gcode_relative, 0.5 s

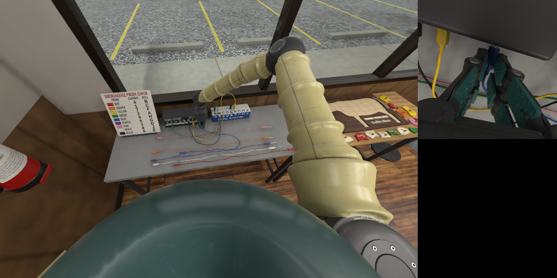R 795 -22 46, 0 1 -100, 6 -100 -1, 12. Base. Head -6 55. Camera 122 -9 827, 57 -6 -82, -10 -99 0

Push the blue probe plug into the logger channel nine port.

G91 G1 X7.2 Y0.5 Z-0.2 A0.0 B0.0 C0.0 S6.4
